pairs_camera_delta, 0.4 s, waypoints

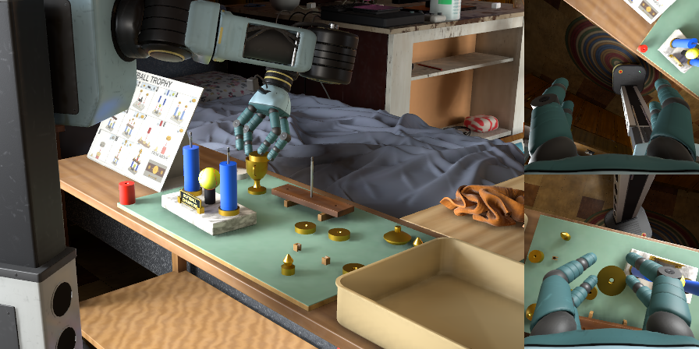R -13 -53 1600, -30 94 -14, -81 -18 56, 38, tips 19 -27 131, 19 27 131, -19 28 131, -19 -29 132. L -488 -349 1728, 0 95 31, 95 10 -31, 112, tips 19 66 131, 19 -66 131, -19 -66 131, -19 66 131. Base. Camera 654, 0 -95 -31

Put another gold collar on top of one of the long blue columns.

R: position x=-66 y=-45 z=+24 rotation rx=+0.0 ry=+2.0 rz=+1.2 grip=+1 thumb thumb_x=+0 thumb_y=+0 thumb_z=+0 index index_x=+0 index_y=+1 index_z=+0 middle middle_x=+0 middle_y=-6 middle_z=-1 ring ring_x=+0 ring_y=+6 ring_z=-2 | L: position x=-1 y=+0 z=+0 | base forward=+0 left=+0 turn_left=+0.0
